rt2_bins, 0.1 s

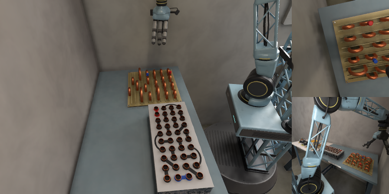R 619 -230 265, 0 0 -100, 0 100 0, 152, tips 0 -93 176, 30 122 159, 0 90 178, -30 122 159. Base. Camera 501 828 694, 17 -73 -66, -98 -18 -5

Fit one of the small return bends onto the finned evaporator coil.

0 129 129 128 128 128 128 0 128 129 128 128 128 128 128 127 128 128 128 128 128 128 128
